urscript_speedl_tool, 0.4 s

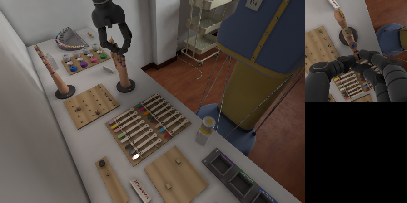R -149 339 588, 9 99 11, 98 -11 18, 0, tips 0 -11 175, 15 15 178, -15 -2 173. Base. Camera 1365, -4 75 66, 100 5 0

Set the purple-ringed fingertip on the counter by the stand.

speedl(in_tool([0.001, 0.001, 0.007, 0.00, 0.02, -0.09]), a=5)
rq_move(255)
set_thumb([0.000, 0.000, 0.000])
set_index([0.000, 0.000, 0.000])
set_middle([0.000, 0.000, 0.000])
set_base([0.000, 0.000, 0.000])
